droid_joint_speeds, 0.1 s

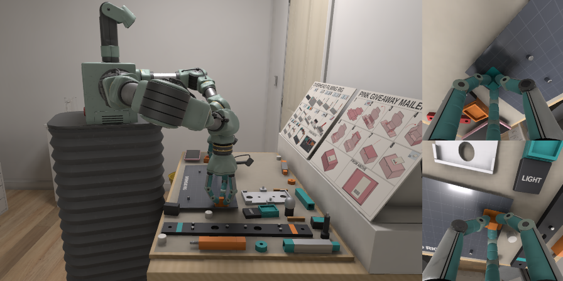R joints 102 80 -122 127 -128 87 -35, 331 -406 44, 0 -2 -100, -54 -84 2, 12, tips 0 -13 146, 15 7 146, -11 6 146. L joints 93 3 -112 95 -110 78 -54, 436 -61 36, -1 -2 -100, -54 -84 2, 12, tips 0 14 146, 11 -5 145, -15 -5 146. Torso joints 426. Base. Camera 37 -1206 455, 30 92 -25, 95 -30 1

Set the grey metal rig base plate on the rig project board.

[-0.02, -0.08, 0.03, 0.02, 0.01, 0.00, 0.09, 0.89, 0.000, 0.000, 0.000, 0.000, 0.000, 0.000, 0.000, 0.000, 0.000, -0.01, 0.15, 0.02, 0.11, -0.01, -0.08, -0.02, 0.89, 0.000, 0.000, 0.000, 0.000, 0.000, 0.000, 0.000, 0.000, 0.000, 0.000, 0.000, 0.000, 0.00]
